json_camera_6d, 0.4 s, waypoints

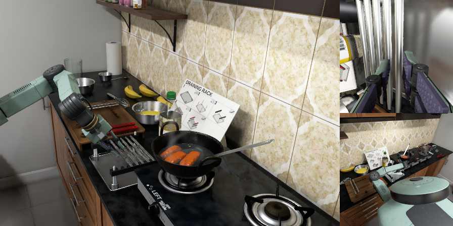R -196 133 1211, 50 64 59, -72 69 -13, 19. Base. Camera 699, 4 -92 -39
{"arm": {"position": [-0.196, 0.133, 1.211], "rotation": [0.485, 0.355, -0.799, -0.716, 0.685, -0.130], "gripper": 0.019}, "base": [0.000, 0.000, 0.000]}

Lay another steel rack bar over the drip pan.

{"arm": {"position": [-0.235, 0.070, 1.259], "rotation": [0.190, 0.441, -0.877, -0.870, 0.489, 0.058], "gripper": 0.024}, "base": [0.000, 0.000, 0.000]}
